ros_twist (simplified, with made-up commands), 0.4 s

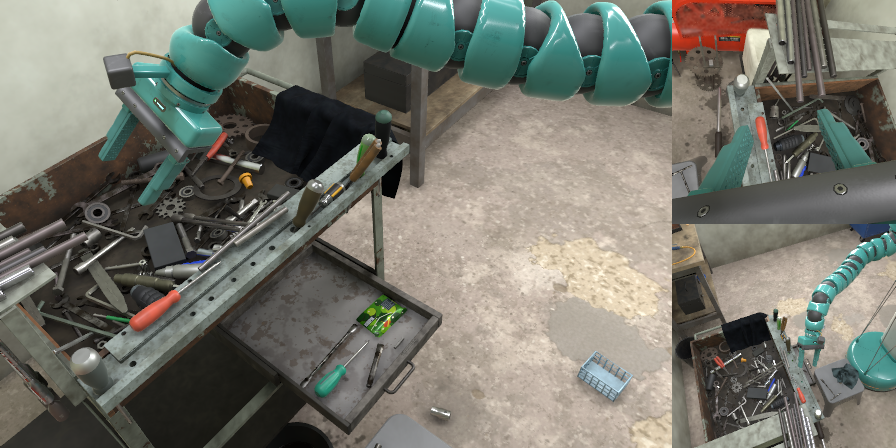R 803 228 749, 40 57 -72, 88 -4 47, 64. Camera 261 434 1136, 51 -51 -69, -76 -65 -8

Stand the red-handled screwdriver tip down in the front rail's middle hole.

twist: {linear: {x: 0.000, y: -0.001, z: -0.085}, angular: {x: 0.00, y: 0.00, z: 0.00}}
gripper: {position: 0.064}
